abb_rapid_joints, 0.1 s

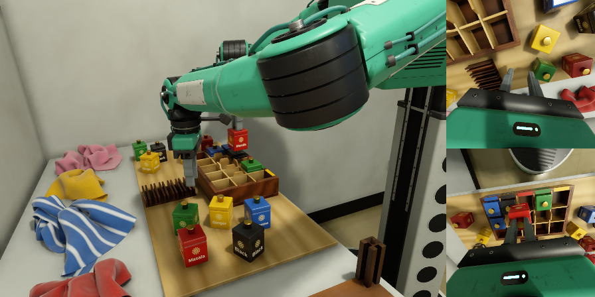R joints 60 33 -75 122 67 -101 64, 437 -90 939, 1 0 -100, -33 94 -1, 15. L joints 72 31 -91 96 73 -81 58, 575 111 874, 0 -1 -100, 15 99 -1, 32. Torso joints 696. Base. Camera 527 753 1187, -5 -93 -35, -100 7 -6
T_ROB_R: MoveAbsJ [59.7,32.7,-75.0,122.0,66.6,-101.2,64.0], vmax, fine, tool0;
T_ROB_R: g_MoveTo 14.9;
T_ROB_L: MoveAbsJ [71.7,30.9,-90.8,95.8,73.0,-81.1,57.6], vmax, fine, tool0;
T_ROB_L: g_MoveTo 31.9;
Set_torso [695.9];
Set_base [0.0,0.0,0.0];

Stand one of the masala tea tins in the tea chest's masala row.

T_ROB_R: MoveAbsJ [59.8,31.1,-76.5,122.6,66.3,-100.7,68.1], vmax, fine, tool0;
T_ROB_R: g_MoveTo 0.0;
T_ROB_L: MoveAbsJ [72.0,35.4,-90.8,95.7,74.0,-79.9,49.1], vmax, fine, tool0;
